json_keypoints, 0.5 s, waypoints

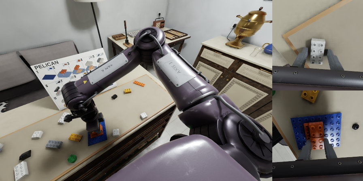R 417 0 48, 0 0 -100, 96 -27 0, 31. L 602 465 32, 0 0 -100, -54 -84 0, 50. Base. Camera 123 -42 580, 56 -38 -73, -56 -83 0
{"right": {"points": [417.3, 0.3, 168.5, 392.4, 7.2, 48.6, 441.2, -6.2, 48.3]}, "left": {"points": [602.2, 465.1, 151.7, 583.2, 435.9, 31.7, 620.9, 494.4, 31.7]}, "base": [0.0, 0.0, 0.000]}

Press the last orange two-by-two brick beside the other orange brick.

{"right": {"points": [418.5, -1.4, 167.0, 408.4, 1.4, 47.0, 427.7, -4.0, 46.9]}, "left": {"points": [602.1, 465.2, 151.9, 583.4, 435.9, 31.9, 621.0, 494.4, 31.9]}, "base": [-0.1, 0.1, 0.000]}
